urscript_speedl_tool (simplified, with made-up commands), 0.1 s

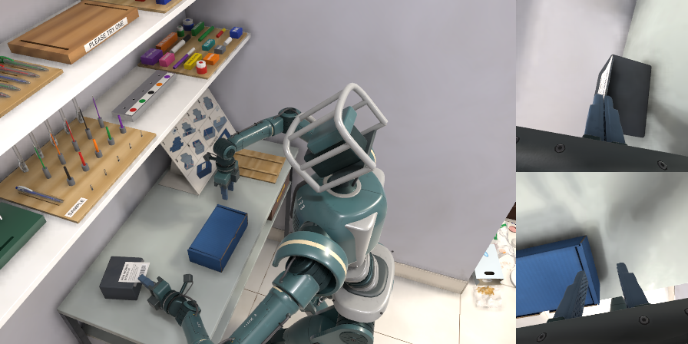R -125 1110 1081, 0 100 -1, 37 1 93, 40. L -381 1154 737, -78 8 62, 9 100 -1, 0. Base. Camera 1984, -1 68 73, 100 1 0

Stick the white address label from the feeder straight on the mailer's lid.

right: speedl(in_tool([0.000, 0.000, 0.000, 0.00, 0.00, 0.00]), a=5)
right: rq_move(162)
left: speedl(in_tool([0.000, 0.000, 0.000, 0.00, 0.00, 0.00]), a=5)
left: rq_move(255)
set_base([0.000, 0.000, 0.00])
